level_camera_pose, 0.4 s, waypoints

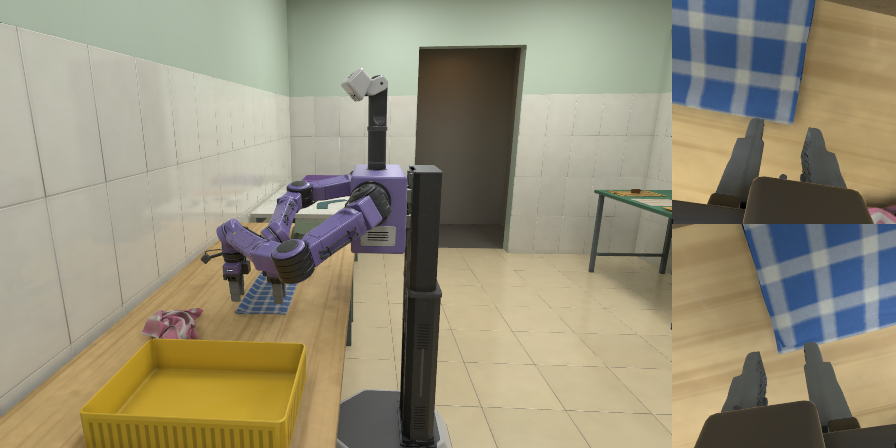R -183 556 1284, 2 100 9, 9 -9 99, 33. L -319 550 1292, 1 100 9, -8 9 -99, 33. Base. Camera 616, 0 24 97, 100 1 0
R454639571502600509509491599033 L420638573501600509492509401033 B500500500

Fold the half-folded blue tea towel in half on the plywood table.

R455652572500600508507492599033 L422651574500600508493508401033
